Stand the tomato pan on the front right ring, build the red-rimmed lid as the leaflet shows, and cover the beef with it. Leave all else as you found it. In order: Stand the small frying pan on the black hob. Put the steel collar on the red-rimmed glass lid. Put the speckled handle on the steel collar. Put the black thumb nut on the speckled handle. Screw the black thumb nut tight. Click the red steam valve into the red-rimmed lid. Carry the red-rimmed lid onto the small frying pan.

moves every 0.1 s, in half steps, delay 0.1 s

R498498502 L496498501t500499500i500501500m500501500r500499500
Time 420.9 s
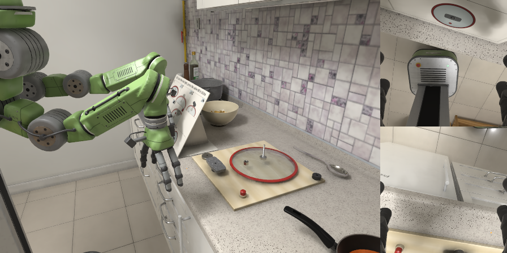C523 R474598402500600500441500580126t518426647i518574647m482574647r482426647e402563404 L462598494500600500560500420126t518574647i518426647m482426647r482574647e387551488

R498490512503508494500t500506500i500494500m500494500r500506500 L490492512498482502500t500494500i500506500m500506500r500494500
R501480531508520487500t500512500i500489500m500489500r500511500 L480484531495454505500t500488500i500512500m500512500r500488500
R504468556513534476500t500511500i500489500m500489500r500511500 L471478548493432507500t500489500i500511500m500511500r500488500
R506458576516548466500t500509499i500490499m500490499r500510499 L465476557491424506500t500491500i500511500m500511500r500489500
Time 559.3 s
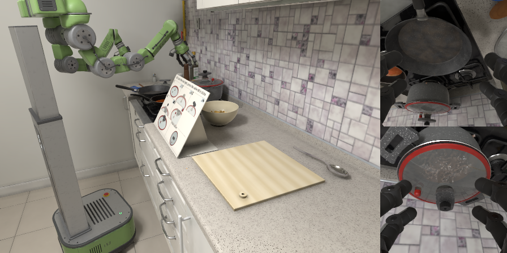C523 R492561652537588531437500577069t518458646i518542646m482542646r482458646e418546590 L387571717547588492517500599090t519552647i518446646m482447647r482553646e328559665

hold
hold
hold
hold
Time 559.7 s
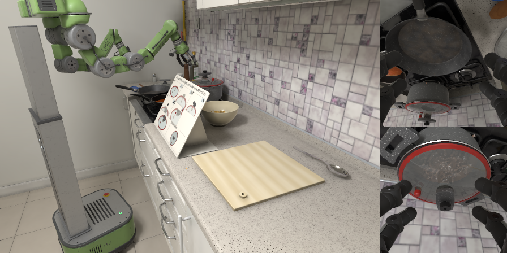C523 R492561652537588530437500577069t518458646i518542646m482542646r482458646e418546590 L387571717547588492517500599090t519552647i518446646m482447647r482553646e328559665

done
